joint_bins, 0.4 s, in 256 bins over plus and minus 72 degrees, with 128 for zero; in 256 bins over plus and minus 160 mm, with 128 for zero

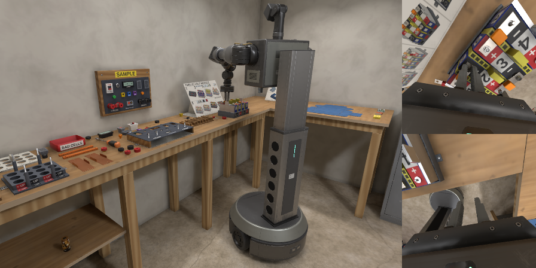R joints 105 38 -118 108 -69 6 -44, 498 -290 1034, 0 0 -100, 38 -92 0, 27. L joints 93 -6 -116 64 -67 13 -59, 571 8 972, 0 0 -100, -67 -74 0, 10. Torso joints 846. Base. Camera -1140 1154 1321, 84 -44 -30, -46 -89 0

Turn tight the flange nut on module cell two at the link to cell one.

128 128 128 128 128 128 128 62 133 127 119 133 136 134 88 1 128 128 128 128
